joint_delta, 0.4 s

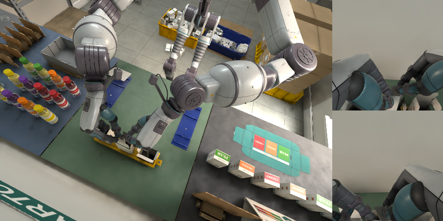R joints 87 22 -48 76 47 -64 63, 961 -13 175, 6 57 -82, 98 -21 -7, 0, tips 21 49 153, 25 66 155, 9 55 79. L joints 101 35 -77 84 54 -49 83, 934 34 172, 12 -58 -81, -97 -24 3, 0, tips 21 -49 152, 25 -65 155, 9 -56 78. Torso joints 450. Base. Camera 1068 157 711, -46 -9 -88, -41 91 12

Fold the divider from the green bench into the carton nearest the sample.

R500501502496503501495500t500498500i500502500m500500501 L498506501505501500499500t500502500i500499500m500500500
